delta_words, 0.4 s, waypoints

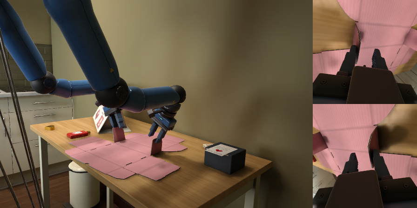R 4 308 993, -35 89 30, 68 46 -57, 36. L -181 309 1149, 36 89 -30, 68 -46 -57, 37. Base. Camera 390, 0 16 99, 100 -3 0

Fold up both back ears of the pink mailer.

R left 41 down 26 away 35 tipaway 0 close 6 L right 41 down 27 near 35 tipaway 0 close 7 B500500500
